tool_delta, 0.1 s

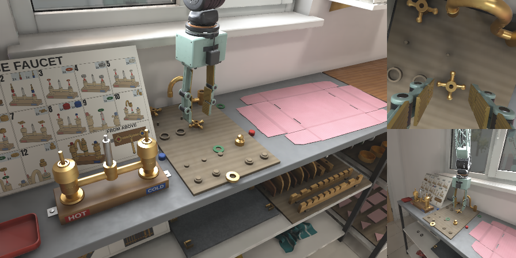R 34 453 773, 1 100 0, 79 0 61, 64. Camera 1303, 3 56 83, 100 -5 0

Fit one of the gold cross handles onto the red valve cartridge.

R500500516500500500500
